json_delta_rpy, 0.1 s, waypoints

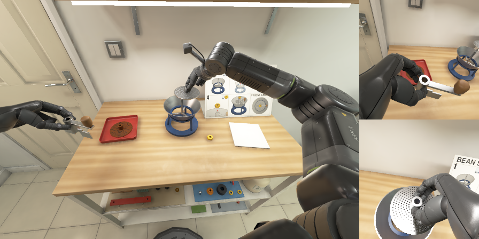R 579 -250 243, 22 38 -90, 88 -48 1, 17, tips 15 32 123, 24 65 125, 6 63 125, -10 42 56, -22 42 51. L 474 193 261, -7 -70 -71, -100 9 0, 17, tips 16 -31 124, 23 -64 125, 6 -63 124, -11 -43 56, -22 -42 51. Base. Head -20 41. Camera 85 -28 549, 69 -26 -68, -34 -94 1

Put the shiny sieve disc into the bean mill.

{"right": {"position": {"x": 15.1, "y": 18.5, "z": -13.1}, "rotation": {"roll": -0.1, "pitch": 0.1, "yaw": 3.1}, "grip": 0.03, "thumb": {"thumb_x": 2.0, "thumb_y": 17.8, "thumb_z": -5.8}, "index": {"index_x": -1.2, "index_y": -8.8, "index_z": -2.4}, "middle": {"middle_x": -0.3, "middle_y": -9.8, "middle_z": -4.2}, "ring": {"ring_x": -0.2, "ring_y": 0.2, "ring_z": -0.1}, "little": {"little_x": 1.2, "little_y": -1.8, "little_z": 1.4}}, "left": {"position": {"x": -0.9, "y": -0.5, "z": 1.2}, "grip": 0.03, "thumb": {"thumb_x": 3.6, "thumb_y": -21.3, "thumb_z": -8.1}, "index": {"index_x": -1.5, "index_y": 14.5, "index_z": -5.0}, "middle": {"middle_x": -0.7, "middle_y": 7.0, "middle_z": -2.2}, "ring": {"ring_x": 0.7, "ring_y": 0.9, "ring_z": 1.1}, "little": {"little_x": 0.6, "little_y": 0.4, "little_z": 0.1}}, "base": {"forward": -0.9, "left": -0.4, "turn_left": 0.0}, "head": {"pan": -0.1, "tilt": -0.2}}
